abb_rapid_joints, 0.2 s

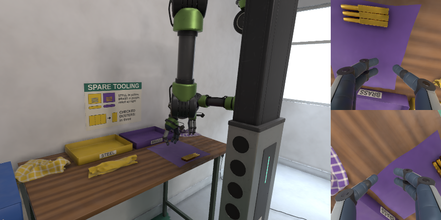R joints -12 -18 105 -33 -62 -123, 394 -207 935, 0 0 -100, -82 58 0, 32, tips 0 -25 145, 12 24 147, -12 24 147. L joints -45 -3 91 -28 -111 -45, 348 21 926, 9 -7 -99, -4 100 -7, 29, tips 0 23 145, 12 -23 146, -12 -23 146. Torso joints 839. Base. Camera -430 777 1344, 73 -66 -21, -66 -75 4
T_ROB_R: MoveAbsJ [-12.3,-18.0,105.3,-32.7,-61.9,-123.3], vmax, fine, tool0;
T_ROB_R: g_MoveTo 31.9;
T_ROB_R: Set_thumb [0.0,-25.1,145.5];
T_ROB_R: Set_index [11.5,24.1,146.5];
T_ROB_R: Set_middle [-11.5,23.9,146.8];
T_ROB_L: MoveAbsJ [-45.5,-3.3,91.1,-28.2,-110.9,-45.1], vmax, fine, tool0;
T_ROB_L: g_MoveTo 28.7;
T_ROB_L: Set_thumb [0.0,22.7,144.8];
T_ROB_L: Set_index [11.5,-23.2,146.2];
T_ROB_L: Set_middle [-11.5,-23.0,145.9];
Set_torso [839.0];
Set_base [0.0,0.0,0.0];

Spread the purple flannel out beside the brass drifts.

T_ROB_R: MoveAbsJ [-12.5,-16.7,103.7,-30.5,-58.9,-128.3], vmax, fine, tool0;
T_ROB_R: g_MoveTo 32.5;
T_ROB_R: Set_thumb [0.0,-25.5,145.4];
T_ROB_R: Set_index [11.5,24.2,146.4];
T_ROB_R: Set_middle [-11.5,24.4,146.7];
T_ROB_L: MoveAbsJ [-44.7,-0.6,87.4,-33.2,-108.6,-57.6], vmax, fine, tool0;
T_ROB_L: g_MoveTo 32.1;
T_ROB_L: Set_thumb [0.0,25.1,145.0];
T_ROB_L: Set_index [11.5,-24.3,146.8];
T_ROB_L: Set_middle [-11.5,-24.9,146.5];
Set_base [0.0,-0.1,0.0];
